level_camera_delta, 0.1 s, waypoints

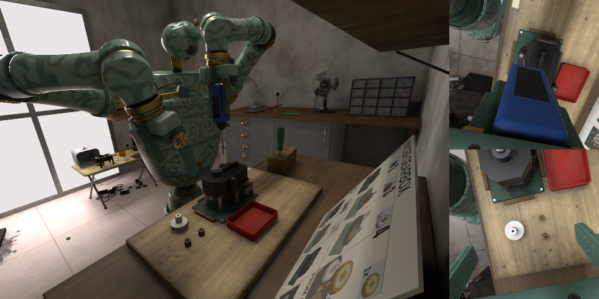R -122 166 433, 22 94 26, 77 0 -64, 110. L -18 76 633, -1 100 0, 76 0 -65, 42. Base. Camera 390, -2 31 95, 100 6 0

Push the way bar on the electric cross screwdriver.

R500500500501499500500 L500503500500500500490 B500501500
